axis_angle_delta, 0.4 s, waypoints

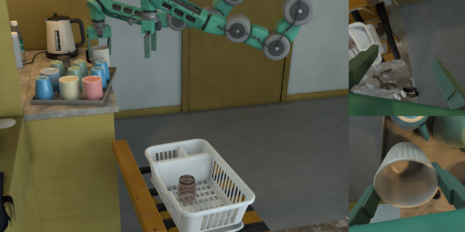R 604 -452 945, 0 -8 -100, 100 7 0, 87. L 480 -90 1038, 0 0 -100, -58 -82 0, 104. Base. Camera 1130 1554 1544, -38 -83 -42, -91 42 0

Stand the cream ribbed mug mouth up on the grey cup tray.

right position: 0.0 0.0 -3.9; rotation: -0.36 -0.93 -0.06 0.1; gripper: 7.0
left position: 0.0 0.0 0.0
base: 0.0 0.0 0.0
